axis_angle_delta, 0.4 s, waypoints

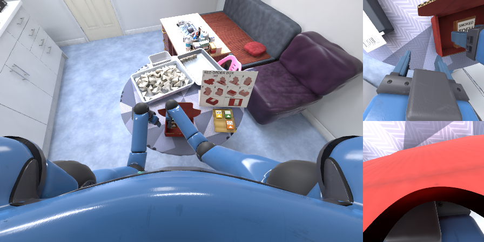R 501 54 101, 1 0 -100, -1 -100 0, 50. L 477 185 145, 14 -11 -98, -43 -90 4, 64. Base. Head 0 62. Camera 95 -1 897, 47 0 -88, 0 -100 0

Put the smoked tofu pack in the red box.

right position: 0.0 -0.1 -5.5; rotation: -0.51 -0.86 0.09 0.1; gripper: 4.5
left position: 0.0 0.0 0.0
base: 0.0 0.0 0.0
